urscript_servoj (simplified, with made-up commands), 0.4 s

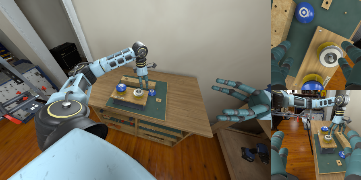R joints 46 25 -20 93 119 -90 33, 445 -43 370, -30 94 -17, 95 32 8, 112, tips 19 -66 131, 19 66 131, -19 66 131, -19 -66 131. L joints 61 61 -50 99 -100 98 -101, 503 319 195, 10 -9 -99, -67 -74 0, 92, tips 18 54 131, 19 -54 131, -19 -54 131, -19 54 131. Torso joints 790. Camera 115 53 610, 52 45 -73, 65 -76 0
right: servoj([0.7975, 0.4300, -0.3508, 1.6282, 2.0756, -1.5731, 0.5837])
right: rq_move(0)
right: set_thumb([0.019, -0.066, 0.131])
right: set_index([0.019, 0.066, 0.131])
right: set_middle([-0.019, 0.066, 0.131])
right: set_ring([-0.019, -0.066, 0.131])
left: servoj([1.0648, 1.0711, -0.8789, 1.7209, -1.7486, 1.7034, -1.7634])
left: rq_move(46)
left: set_thumb([0.018, 0.054, 0.131])
left: set_index([0.019, -0.054, 0.131])
left: set_middle([-0.019, -0.054, 0.131])
left: set_ring([-0.019, 0.054, 0.131])
set_torso([0.790])

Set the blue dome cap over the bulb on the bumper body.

left: servoj([0.9939, 0.8988, -0.9365, 1.5851, -2.0766, 1.4709, -1.0367])
left: rq_move(44)
